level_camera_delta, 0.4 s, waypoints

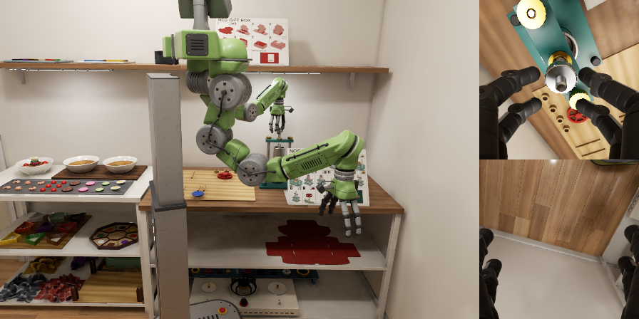R 325 508 959, 0 100 0, -32 0 95, 126, tips 18 -74 147, 18 74 147, -18 74 147, -18 -74 147. L 221 415 1880, -1 100 0, -48 -1 -88, 37, tips 19 26 147, 18 -27 147, -18 -26 146, -18 27 146. Base. Camera 1522, 0 30 95, 100 -1 0

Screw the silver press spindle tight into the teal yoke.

R500500500500500500500 L499500500500500500484t500496499i500505499m500504500r500496500 B500500500
